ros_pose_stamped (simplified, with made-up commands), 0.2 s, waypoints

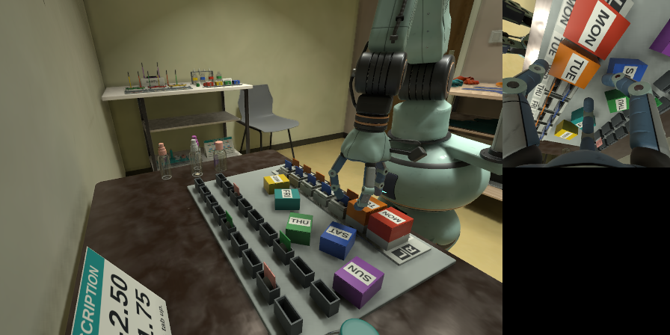R 295 221 90, 5 1 -100, 97 25 5, 72, tips 0 -67 148, 26 20 148, -26 20 148. Base. Camera 607 656 376, -17 -90 -40, -98 19 -3
pose: {position: {x: 0.2954, y: 0.2214, z: 0.0904}, orientation: {x: 0.611, y: 0.791, z: 0.019, w: 0.014}}
gripper: {position: 0.0722}
thumb: {thumb_x: 0.0000, thumb_y: -0.0671, thumb_z: 0.1479}
index: {index_x: 0.0257, index_y: 0.0200, index_z: 0.1478}
middle: {middle_x: -0.0259, middle_y: 0.0199, middle_z: 0.1481}
base: {forward: 0.0000, left: 0.0000, turn_left: 0.000}

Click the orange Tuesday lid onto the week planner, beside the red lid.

pose: {position: {x: 0.3184, y: 0.1874, z: 0.0980}, orientation: {x: 0.624, y: 0.781, z: 0.014, w: 0.012}}
gripper: {position: 0.1241}
thumb: {thumb_x: 0.0000, thumb_y: -0.0804, thumb_z: 0.1468}
index: {index_x: 0.0556, index_y: 0.0333, index_z: 0.1468}
middle: {middle_x: -0.0559, middle_y: 0.0332, middle_z: 0.1462}
